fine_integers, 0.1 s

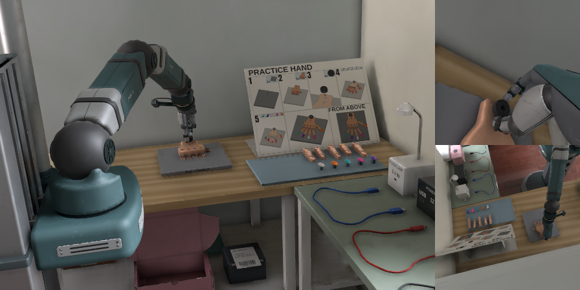R 330 719 55, 0 0 -100, 37 93 0, 18, tips 14 24 124, 16 71 125, 7 45 69. Base. Camera 169 -954 591, 14 94 -32, 98 -17 -6
33001,71949,5547,5851,30834,26,1849,1399,2408,12439,1610,7051,12502,676,4463,6870,0,0,0

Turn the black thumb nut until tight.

33041,71971,5558,5847,30846,31,1271,-93,2922,12434,2995,6532,12497,674,4465,6798,-4,0,3
